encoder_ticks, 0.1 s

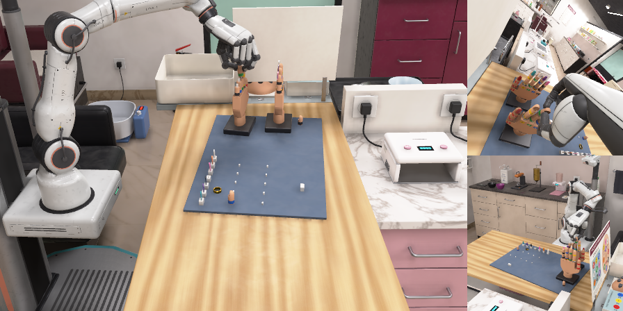R joints -40 9 80 -63 84 41, 600 292 210, 8 -6 -99, 94 -32 10, 2, tips 23 50 153, 25 82 158, 9 64 89, -14 60 80, -31 59 73. Torso joints 303. Base. Camera 714 -1308 823, -8 86 -50, 100 8 -2
1588,2154,2960,1330,3008,2509,2,23,50,153,25,82,158,9,64,89,-14,60,80,-31,59,73,303,0,0,2048

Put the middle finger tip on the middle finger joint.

1588,2154,2961,1330,3008,2510,5,24,48,153,25,84,158,9,63,89,-14,60,79,-30,59,73,303,0,0,2048
